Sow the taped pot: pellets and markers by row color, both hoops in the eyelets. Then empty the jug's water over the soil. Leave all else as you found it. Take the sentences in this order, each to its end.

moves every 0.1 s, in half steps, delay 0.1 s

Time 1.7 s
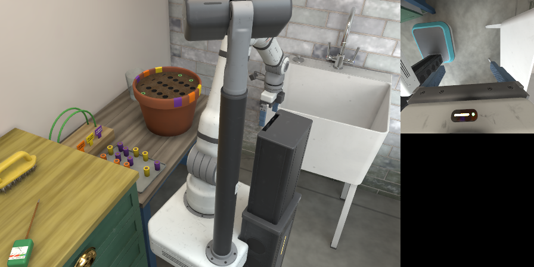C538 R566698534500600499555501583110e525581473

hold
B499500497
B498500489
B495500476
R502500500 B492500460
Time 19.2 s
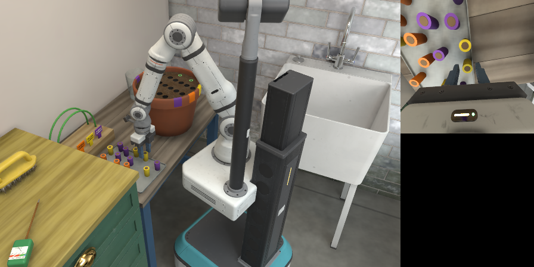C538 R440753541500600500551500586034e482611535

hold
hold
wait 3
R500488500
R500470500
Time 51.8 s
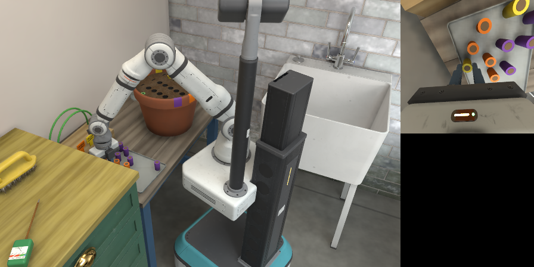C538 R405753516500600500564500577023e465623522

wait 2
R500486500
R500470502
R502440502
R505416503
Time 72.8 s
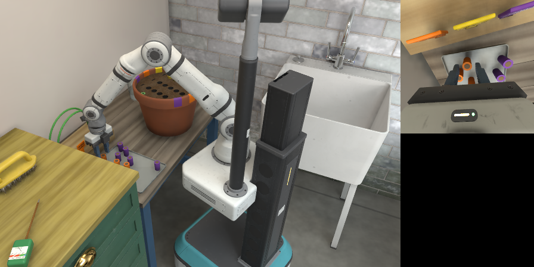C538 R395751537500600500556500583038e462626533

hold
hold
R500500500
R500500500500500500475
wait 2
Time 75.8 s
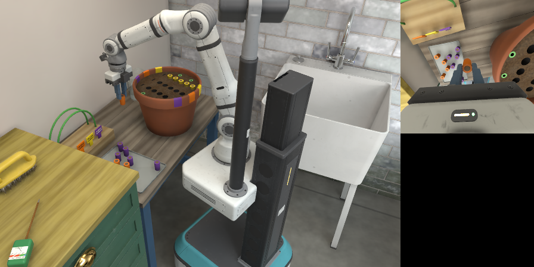C538 R418697572500600500556500583022e499603541

R561464596
R561466596
R563468598502502500500
R565474597
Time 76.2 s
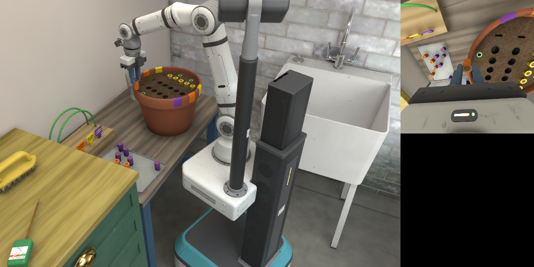C538 R430690591500600500556500583022e506602544

R563482600
R563496600
R561514596
R548540576
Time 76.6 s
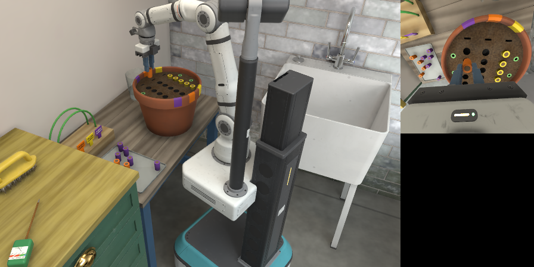C538 R443686611500600500557500582022e509602550

R532560554
R516558526
R505540509
R500520500
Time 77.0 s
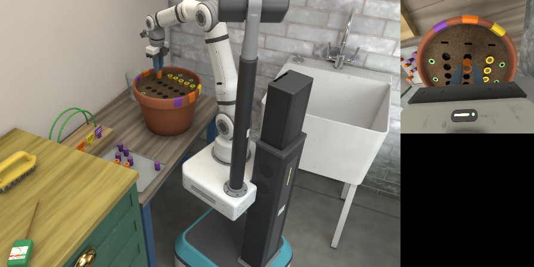C538 R451696623500600500557500582022e508604556

hold
R500502500
hold
hold
R500506500
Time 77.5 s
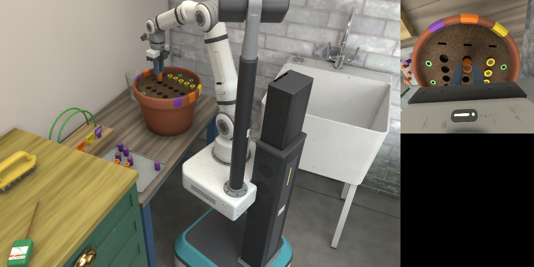C538 R451698623500600500557500582022e507604557

R500516498
R500528498
R498534500
R500538500
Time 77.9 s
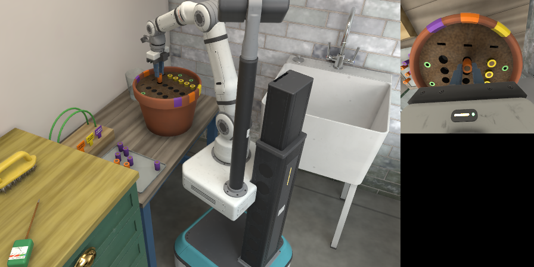C538 R451701623500600500557500582022e507605558

R500538500
R500532500
R500530500
R500528500
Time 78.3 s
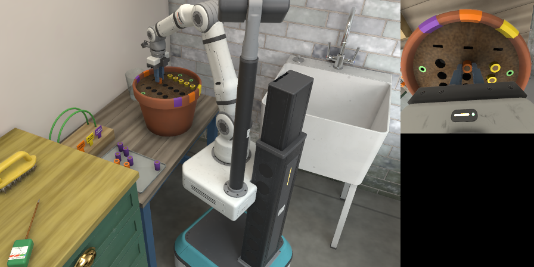C538 R451707623499600501557500582022e505606560

R502524500
hold
hold
R502512500
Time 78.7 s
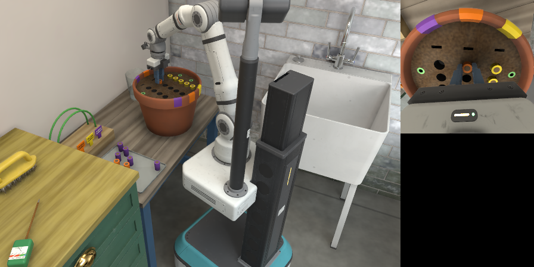C538 R450709623499600501557500582022e504606560

R502502500498500498510
R502500500
hold
hold
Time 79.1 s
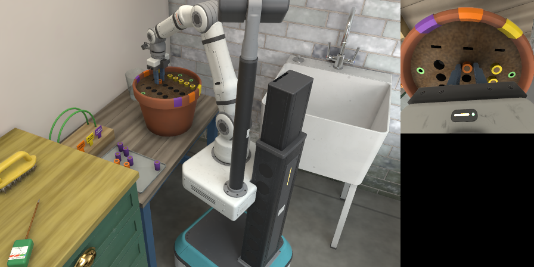C538 R451709623500600500557500582032e505606560

hold
R500498500
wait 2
R500486500
R500470498
R497444492
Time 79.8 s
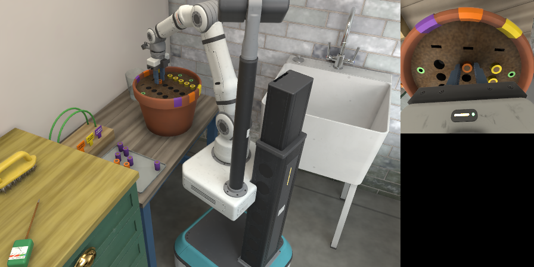C538 R451708623500600500557500582032e505606560

R491426481
R477424455
R463440427500502500500
R450468408
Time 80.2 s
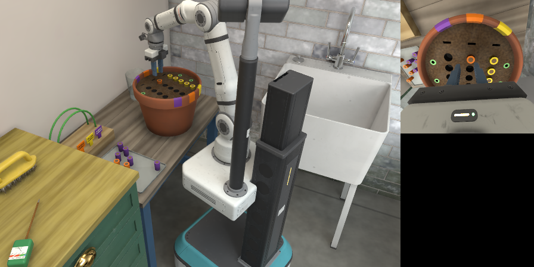C538 R449695619500600500557500582032e508603554

R447494401
R447516399
R447528399498502500506
R447536401
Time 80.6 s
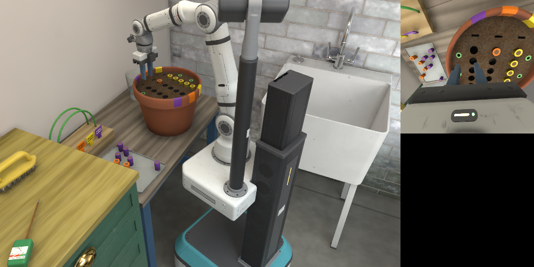C538 R438692600500600501557499582032e508601546

R447540403
R447542403
R447544405
R447544405500502500500
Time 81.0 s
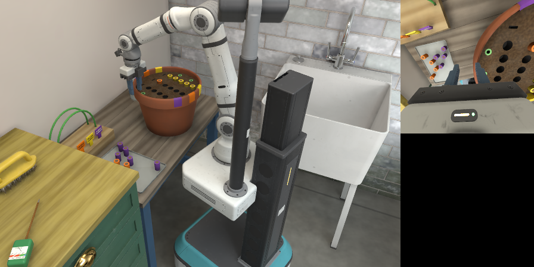C538 R428700580500600500558500581038e504602542

R449544404
R449544404
R449546404
R450550406498502502500
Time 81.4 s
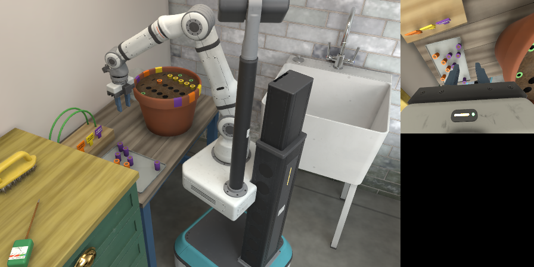C538 R417709560501600501559499581038e496604538

R450554408
R453560412
R453566416
R458576423
